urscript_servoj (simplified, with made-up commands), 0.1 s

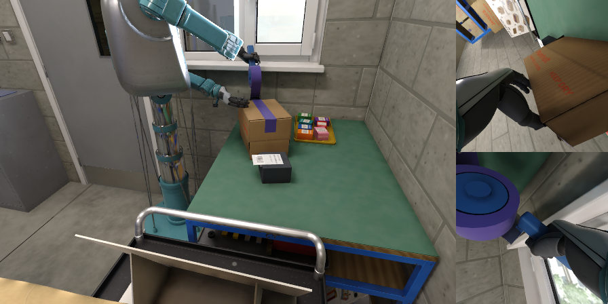R joints 59 1 -87 84 -11 -90 -39, 542 -7 1198, 81 -57 8, 46 55 -70, 0, tips 33 73 99, 21 36 87, 4 37 68. L joints 11 0 -59 73 -20 5 -51, 376 -176 1022, 91 -37 -20, 37 93 -8, 70, tips 15 -4 124, 22 -89 125, 4 -90 125. Torso joints 543. Base. Camera -95 -1238 1409, 29 82 -49, 94 -35 -3
right: servoj([1.0255, 0.0187, -1.5151, 1.4719, -0.1973, -1.5709, -0.6850])
right: rq_move(255)
right: set_thumb([0.033, 0.073, 0.099])
right: set_index([0.021, 0.036, 0.087])
right: set_middle([0.004, 0.037, 0.068])
left: servoj([0.1884, -0.0029, -1.0297, 1.2796, -0.3514, 0.0944, -0.8933])
left: rq_move(68)
left: set_thumb([0.015, -0.004, 0.124])
left: set_index([0.022, -0.089, 0.125])
left: set_middle([0.004, -0.090, 0.125])
set_torso([0.543])
set_base([0.000, 0.000, 0.0000])

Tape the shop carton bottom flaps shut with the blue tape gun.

right: servoj([1.0181, -0.0271, -1.5444, 1.3794, -0.1851, -1.5515, -0.7286])
right: set_thumb([0.026, 0.085, 0.087])
right: set_index([0.020, 0.031, 0.081])
right: set_middle([0.003, 0.040, 0.062])
left: servoj([0.1914, -0.0077, -1.0312, 1.2577, -0.3480, 0.1001, -0.8886])
left: rq_move(70)
left: set_thumb([0.025, -0.006, 0.124])
left: set_index([0.024, -0.090, 0.126])
set_base([0.000, 0.000, -0.0001])
